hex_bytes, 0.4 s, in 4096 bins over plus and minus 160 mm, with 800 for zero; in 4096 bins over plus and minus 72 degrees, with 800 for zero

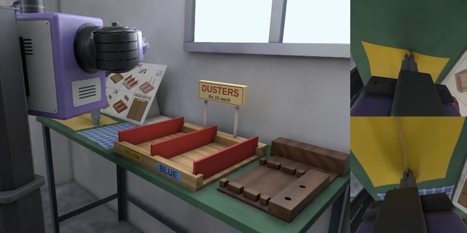R -349 348 1230, 0 100 0, 72 0 69, 2. L -486 348 1375, 0 100 1, 72 -1 69, 2. Base. Camera 349, 0 25 97, 100 -2 0

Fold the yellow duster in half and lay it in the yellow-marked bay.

8008025F57FF8057FEF7580A8075F47FF7F9800F72800800800
